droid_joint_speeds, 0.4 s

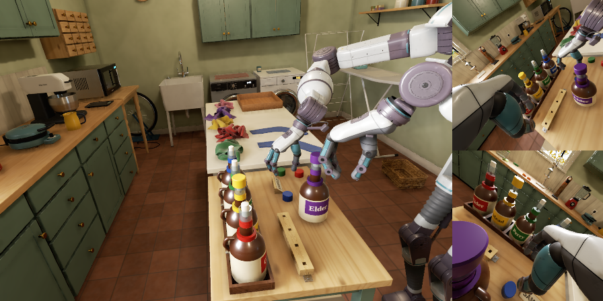R joints 85 44 -99 108 37 -60 73, 679 -107 135, 0 0 -100, 99 14 0, 58, tips 22 19 154, 34 97 155, 9 97 154. L joints 48 54 -28 119 62 -79 14, 620 250 318, 0 0 -100, -87 50 0, 23, tips 21 -36 153, 34 -79 154, 9 -80 154. Torso joints 554. Camera 925 804 664, -2 -91 -42, -100 6 -8

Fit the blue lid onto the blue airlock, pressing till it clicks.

[-0.23, 0.03, -0.09, -0.11, -0.29, 0.23, 0.07, 0.52, 0.000, 0.000, 0.000, 0.000, 0.000, 0.000, 0.000, 0.000, 0.000, 0.00, 0.00, 0.00, 0.00, 0.00, 0.00, 0.00, 0.81, 0.000, 0.000, 0.000, 0.000, 0.000, 0.000, 0.000, 0.000, 0.000, 0.001]
